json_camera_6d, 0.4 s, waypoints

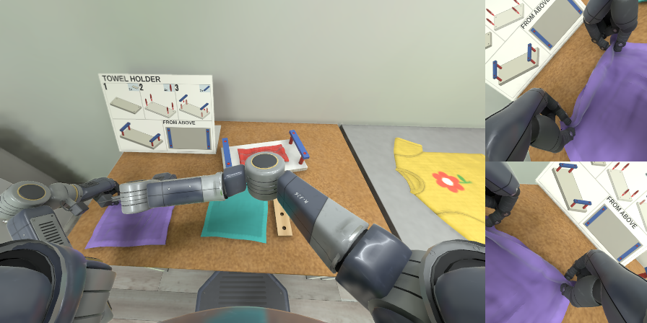R -281 123 606, 0 62 79, -21 -77 60, 0, tips 14 48 122, 16 63 125, 7 45 63, -10 43 56, -22 42 51. L -462 142 599, -1 64 77, -31 73 -61, 0, tips 15 -37 123, 16 -55 125, 7 -45 62, -10 -43 56, -22 -42 51. Base. Head 0 52. Camera 1375, 0 -62 -79
{"right": {"position": [-0.281, 0.123, 0.606], "rotation": [-0.977, 0.170, -0.130, -0.214, -0.769, 0.602], "gripper": 0.000, "thumb": [0.014, 0.048, 0.122], "index": [0.016, 0.063, 0.125], "middle": [0.007, 0.045, 0.063], "ring": [-0.010, 0.043, 0.056], "little": [-0.022, 0.042, 0.051]}, "left": {"position": [-0.462, 0.142, 0.599], "rotation": [0.949, 0.249, -0.192, -0.314, 0.726, -0.611], "gripper": 0.000, "thumb": [0.015, -0.037, 0.123], "index": [0.016, -0.055, 0.125], "middle": [0.007, -0.045, 0.062], "ring": [-0.010, -0.043, 0.056], "little": [-0.022, -0.042, 0.051]}, "base": [0.000, 0.000, 0.000], "head": [0.001, 0.901]}

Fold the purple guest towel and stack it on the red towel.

{"right": {"position": [-0.288, 0.121, 0.590], "rotation": [-0.961, 0.219, -0.171, -0.278, -0.756, 0.593], "gripper": 0.000, "thumb": [0.016, 0.053, 0.121], "index": [0.017, 0.054, 0.122], "middle": [0.007, 0.045, 0.063], "ring": [-0.010, 0.043, 0.056], "little": [-0.022, 0.042, 0.051]}, "left": {"position": [-0.461, 0.119, 0.591], "rotation": [0.949, 0.248, -0.193, -0.314, 0.743, -0.591], "gripper": 0.000, "thumb": [0.016, -0.047, 0.120], "index": [0.018, -0.043, 0.120], "middle": [0.007, -0.045, 0.062], "ring": [-0.010, -0.042, 0.056], "little": [-0.021, -0.041, 0.052]}, "base": [0.000, 0.000, 0.000], "head": [0.001, 0.901]}
